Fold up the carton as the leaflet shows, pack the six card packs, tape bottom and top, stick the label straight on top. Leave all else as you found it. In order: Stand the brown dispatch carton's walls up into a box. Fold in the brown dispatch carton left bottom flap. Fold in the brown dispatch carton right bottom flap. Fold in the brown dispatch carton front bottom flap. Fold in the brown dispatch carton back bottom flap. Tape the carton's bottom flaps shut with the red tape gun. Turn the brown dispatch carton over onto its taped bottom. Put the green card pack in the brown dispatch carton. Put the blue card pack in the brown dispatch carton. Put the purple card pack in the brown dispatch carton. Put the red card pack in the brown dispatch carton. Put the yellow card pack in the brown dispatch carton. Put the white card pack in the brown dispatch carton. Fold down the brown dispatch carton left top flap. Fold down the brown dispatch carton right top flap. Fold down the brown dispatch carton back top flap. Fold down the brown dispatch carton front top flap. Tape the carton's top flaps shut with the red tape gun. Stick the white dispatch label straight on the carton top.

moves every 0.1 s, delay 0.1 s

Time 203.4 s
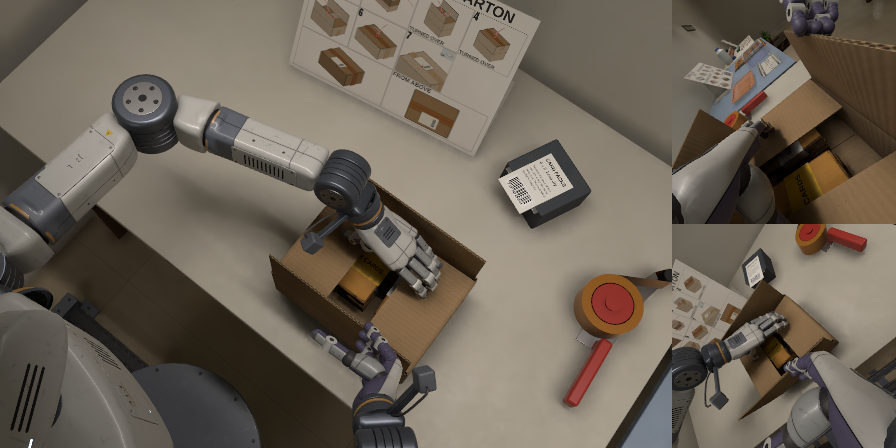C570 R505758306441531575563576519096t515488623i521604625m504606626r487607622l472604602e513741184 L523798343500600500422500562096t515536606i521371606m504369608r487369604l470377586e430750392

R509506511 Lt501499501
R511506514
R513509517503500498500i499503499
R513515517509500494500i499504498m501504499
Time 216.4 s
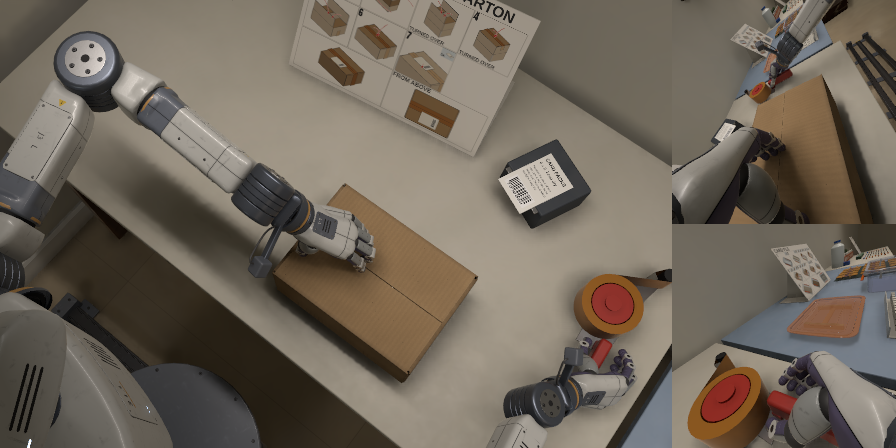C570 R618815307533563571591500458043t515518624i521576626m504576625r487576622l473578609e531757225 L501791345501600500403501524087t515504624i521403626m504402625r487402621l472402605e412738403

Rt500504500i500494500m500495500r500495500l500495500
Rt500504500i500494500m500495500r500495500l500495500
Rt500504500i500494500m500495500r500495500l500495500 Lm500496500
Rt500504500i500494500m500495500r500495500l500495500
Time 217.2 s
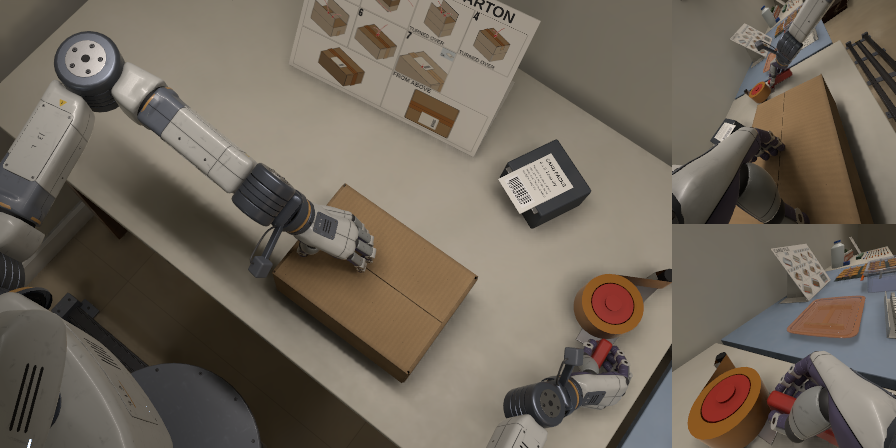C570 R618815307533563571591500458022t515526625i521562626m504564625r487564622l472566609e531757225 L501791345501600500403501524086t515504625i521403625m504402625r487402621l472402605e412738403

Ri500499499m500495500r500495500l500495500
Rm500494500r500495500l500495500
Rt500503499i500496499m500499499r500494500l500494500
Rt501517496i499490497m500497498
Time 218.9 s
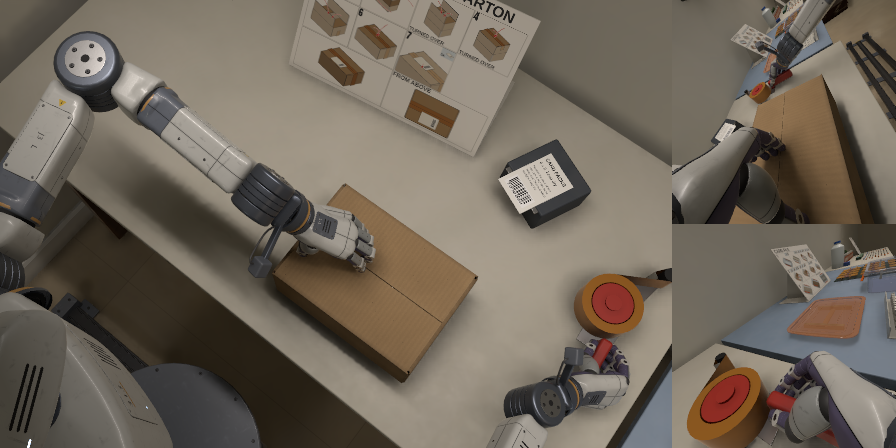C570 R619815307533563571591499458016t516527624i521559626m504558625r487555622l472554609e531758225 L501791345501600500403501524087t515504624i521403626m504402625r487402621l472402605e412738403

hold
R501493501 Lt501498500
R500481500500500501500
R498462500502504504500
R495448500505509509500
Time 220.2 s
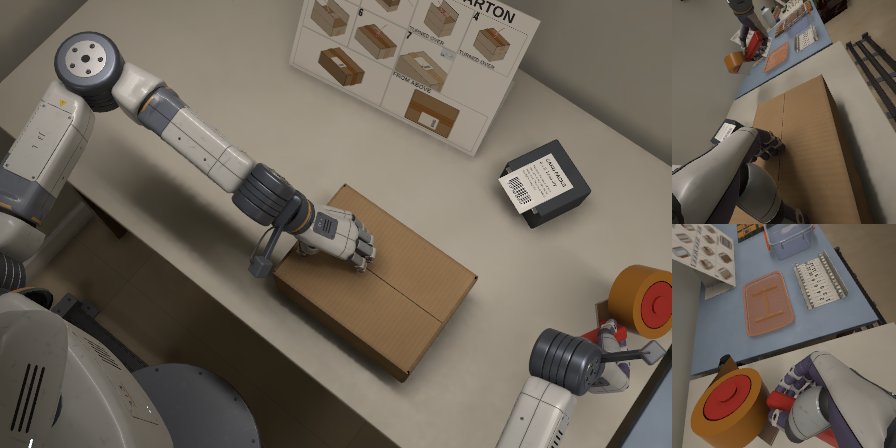C570 R606771306542559569533561428016t516527624i520560626m503558625r487554621l472554609e532737223 L501791345501600500403501524086t515504624i521403625m504402625r487402621l472402605e412738403

R480469498514526523500
R479471499514525523500t500532487i500478491r501496498
R479474498515526524500 Lm500498501
R479476498515526523500
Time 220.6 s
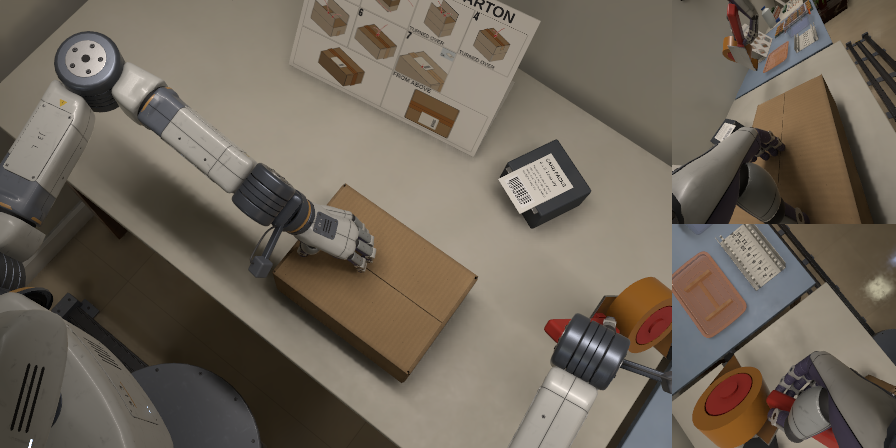C570 R598758304546560565484578439016t517527624i522560626m503557625r488553621l472554609e532732227 L501791345501600500403501524086t515504625i521403625m504402625r487402621l472402605e412738403

R479480497515526523500
R479482498514526523500 Lt500497500
R479484497514526524500
R478486497515526524500t498532487r500497499
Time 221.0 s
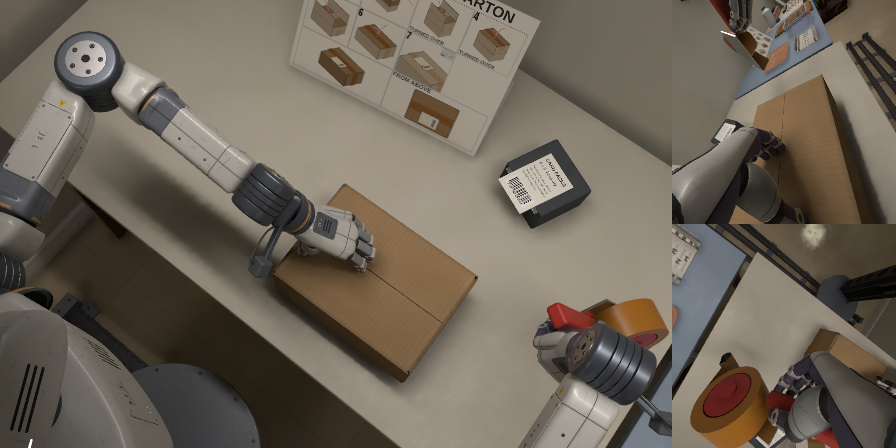C570 R588751303549563560440574471016t517527624i523560626m504557625r488554621l472554609e531730227 L501791345501600500403501524086t515504624i521403625m504403625r487402621l472402605e412738403

R477489497515525523500
R477491497514525523500
R477493497514525523500 Lt500496501
R479494497513523521500t497532487r501495498
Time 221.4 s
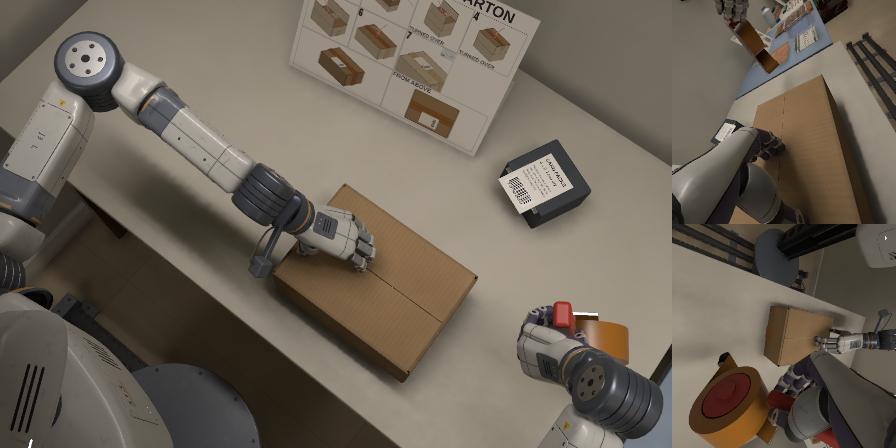C570 R578746302548568555415551512016t517527624i523560626m504557625r487554622l472554609e531733221 L501791345501600500403501524087t515504624i521403625m504403625r487402621l472402605e412738403

R487496498508515514500
hold
R501500501501501501500 Lm500498500
hold
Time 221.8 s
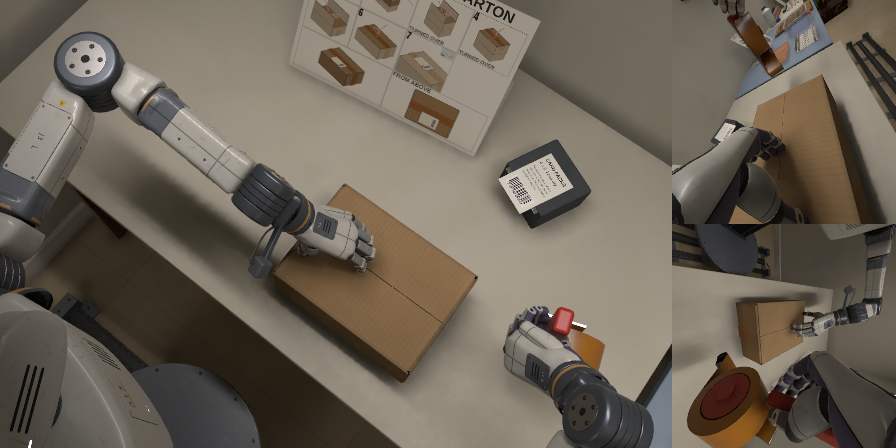C570 R573745301547570554412534532016t517527624i523560626m504557625r487554622l472554609e529736214 L501791345501600500403501524086t515504624i521403625m504402625r487402621l472402605e412738403

R500500500501501500500
R495499500503505504500
R490498499506511509500
R487498498508514512500e493503478
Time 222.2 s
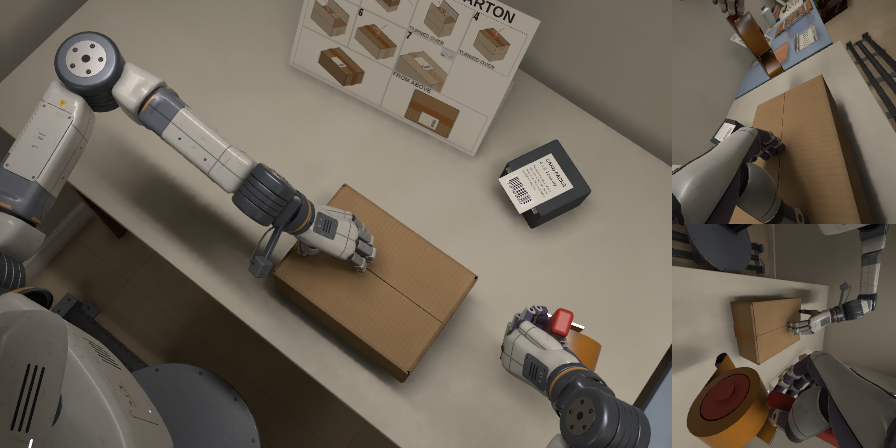C570 R572745301547570554412529538016t517527624i523560626m504557625r487554622l472554609e529736213 L501791345501600500403501524086t515504625i521403625m504402625r487402621l472402605e412738403

R487499497508514513500
R487499498508514513500 Lt501496500
R488499498507513512500 Lm500499501
R493499499505508508500
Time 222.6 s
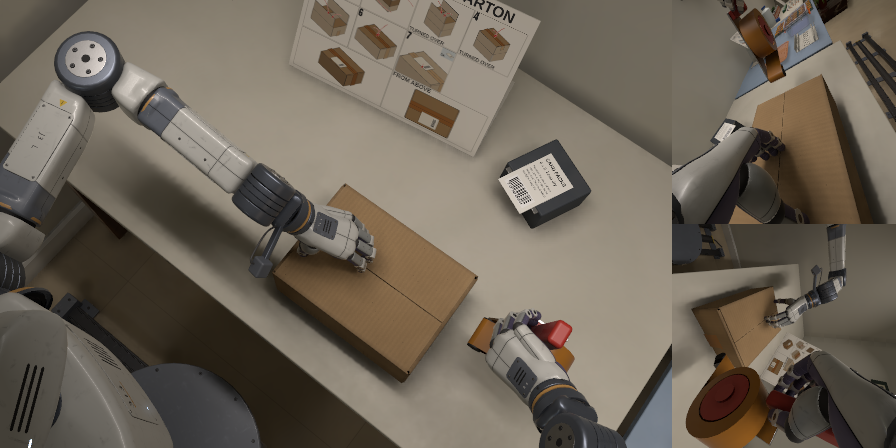C570 R566745300545573552419508558016t517527624i523559626m504557625r487554622l472554609e525738204 L501791345501600500403501524087t515504624i521403625m504402625r487402621l472402605e412738403

hold
hold
hold
R499522503499499503500
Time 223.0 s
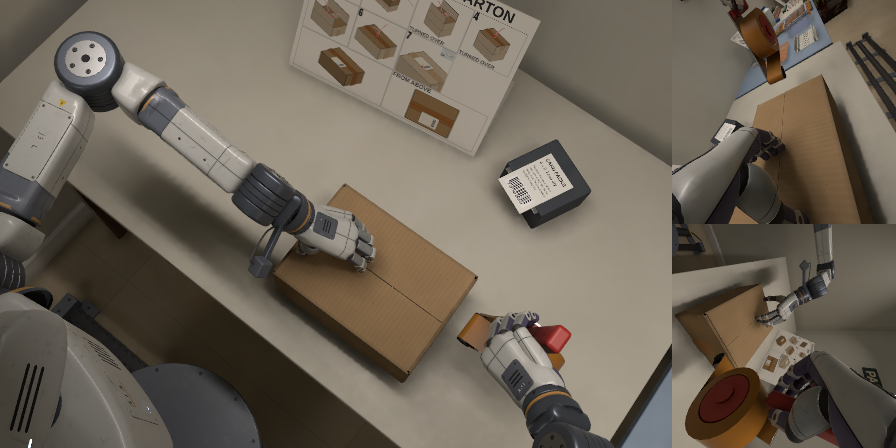C570 R565745300544573553422502562016t516527624i523559626m504557625r487554622l472554609e524739201 L501791345501600500403501524087t515504624i521403625m504402625r487402621l472402605e412738403

R497544506498497506500
R495548508499497507500 Lt500495501
R493536510500498506500
R487517512501499504500
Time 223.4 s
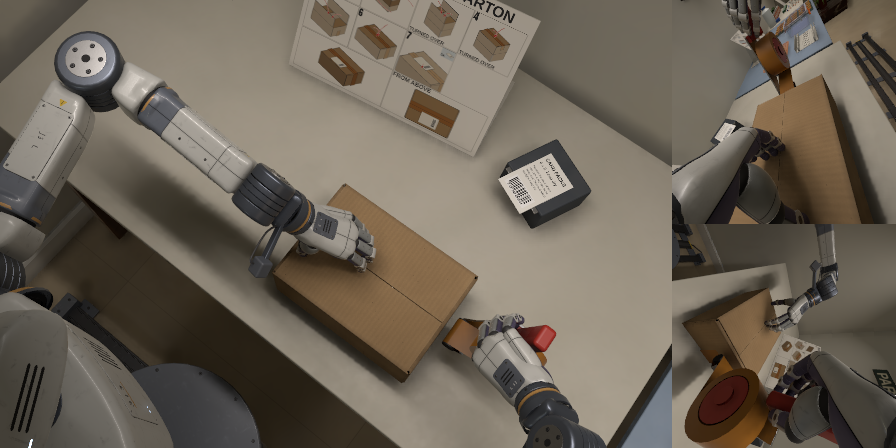C570 R563760303536577553420496560016t516527624i523559626m504557625r487555622l472554609e524743200 L501791345501600500403501524087t515504624i521403625m504403625r487402621l472402605e412738403

R483503514501499503500 Lm499499501
R481495515502499503500
R482494515502500503500m501492496r501491496l501498499
R487490511
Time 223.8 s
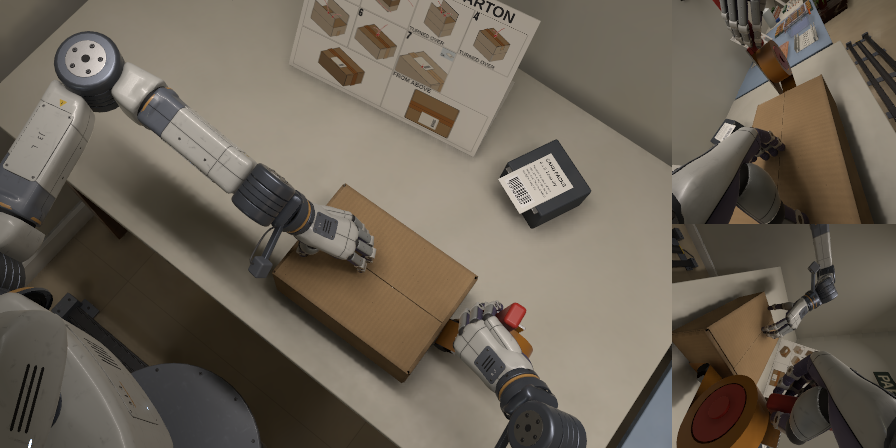C570 R556762308532577555420492559016t512525624i523555625m504557625r487557623l471556610e524745201 L501791345501600500403501524086t515504624i521403625m504403625r487402621l472402605e412738403

R492485506t504535487i497486493m501494497 Lt501495502
R496482504t506537487i497488494m500495498
R497481503501499501500t507537488i498489495m500496499r502490495l503496499 Lm500499501
R497482503t508537488i500490496 Lt501495501
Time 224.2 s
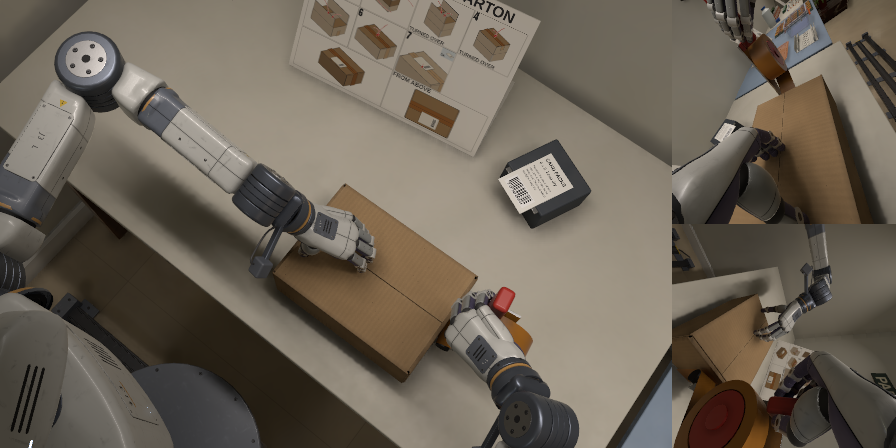C570 R554757310533577554420492559016t510523624i520553624m504556625r487557623l471556610e525743203 L501791345501600500403501524086t515504625i521403625m503403625r487402621l472402605e412738403

R496482503501500501500t508537487 Lm501498501
R493484507498500498500t508537487r501491496 Lt501495500
R487486511496500494500i499488495
R483490514495500493500t508537487
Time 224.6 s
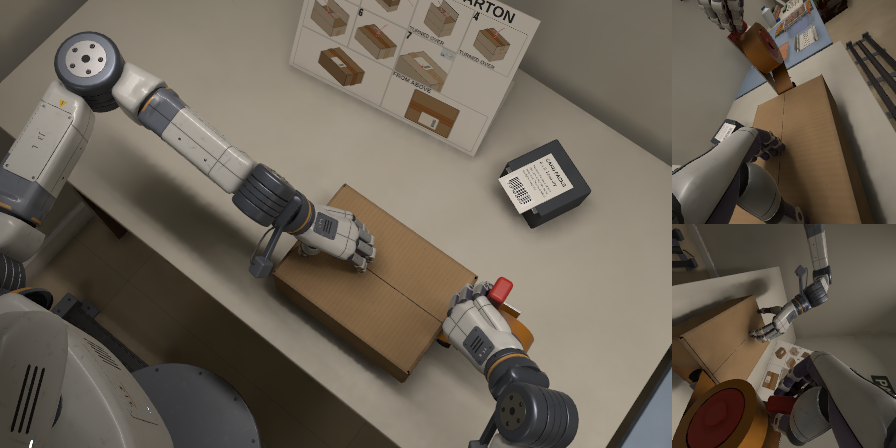C570 R552750312536578551420498559017t512524624i521554625m504556626r487557623l471557610e526741205 L501791345501600500403501524086t515503625i521403625m504403625r487402621l472402605e412738403

R481493515494499493500m500495497l503495498e504488513 Lm500498501
R479496517494499493500i499487494e504487515
R477498518494500493500
R474501521494500493500t508536487
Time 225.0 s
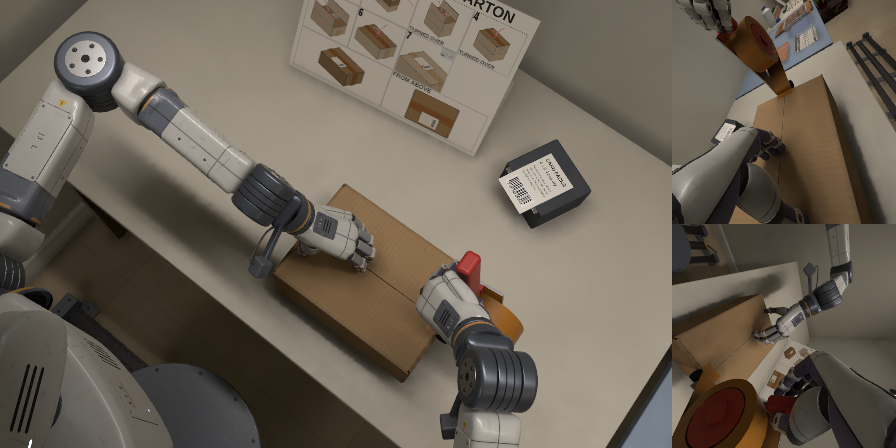C570 R544748318546577544420515559016t512524624i521554625m504556625r487557623l471556610e528736211 L501791345501600500403501524086t515503624i521403625m504403626r487402621l472402605e412738403

R472504523495499493500
R471503523496499495500 Lt501496501
R471503523496500496500t509537487i498489495m500496499
R472504523497500498500t511538487m500497499
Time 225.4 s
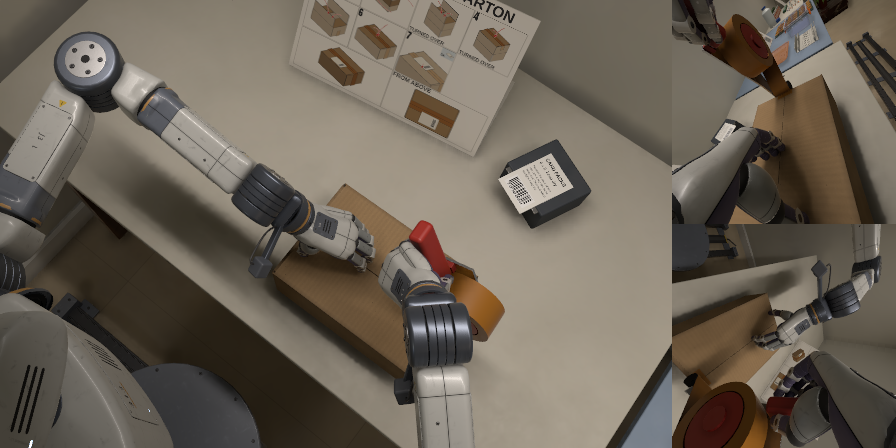C570 R533747326556574537423530557016t512524624i521554625m504556625r487556623l471557610e530731220 L501791345501600500403501524085t515503625i521403625m504402626r487402621l472402605e412738403

R477506520497500498500t509536487i499487494l504495498 Lt501497500m500499500
R487506512m501495497r502491496 Lt501498500
R496505505
Lt500499500
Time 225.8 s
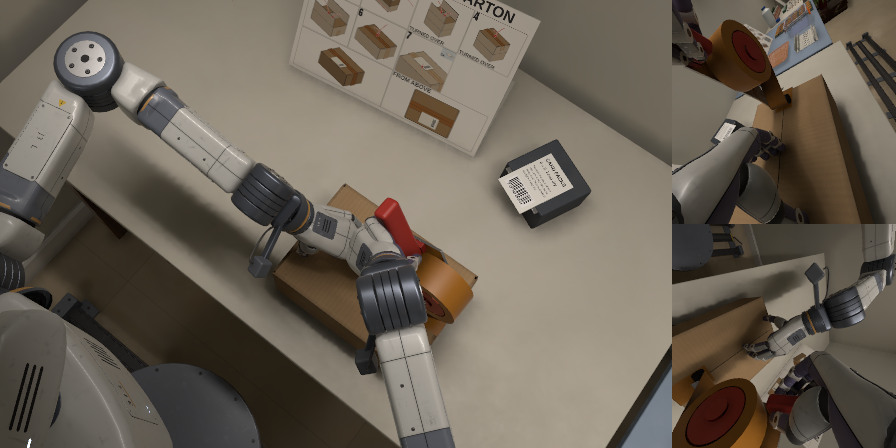C570 R525748333559573534425536555016t514525624i521556625m504557625r488556623l471557610e531727230 L501791345501600500403501524085t515502624i521403625m504402625r487402621l472402605e412738403

hold
L501506501m500500501
R500505501 L501499501
R497505502500500501500 L501491500499498501500
R495505502499500501500 L498487493497491496500t500501500
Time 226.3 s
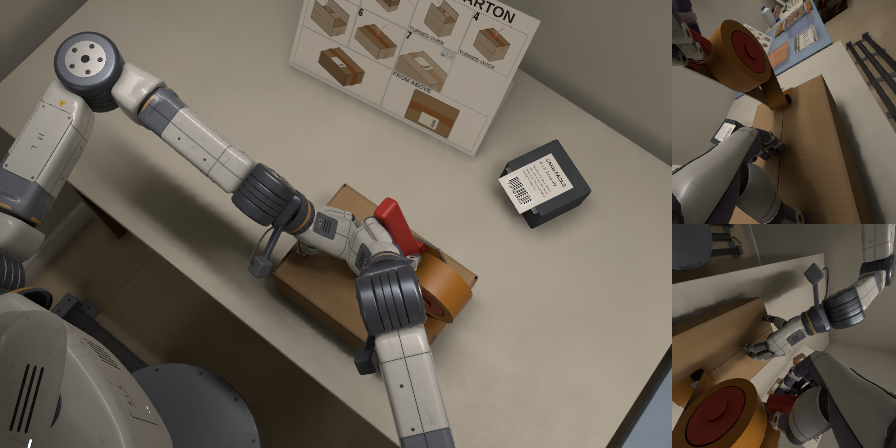C570 R525748333559573534425535555016t514525624i521556625m504557625r488557623l471557610e531727230 L501791345501600500403501524085t515502624i521403625m504402626r487402621l472402605e412738403

R494505503 L493486485495483490500t500502500
R494505504500500501500 L488490478493476486500m500501499
R494505505500500501500t510535487m500495498l505495498 L487494474492473483500
R496505505 L491504470490478479500
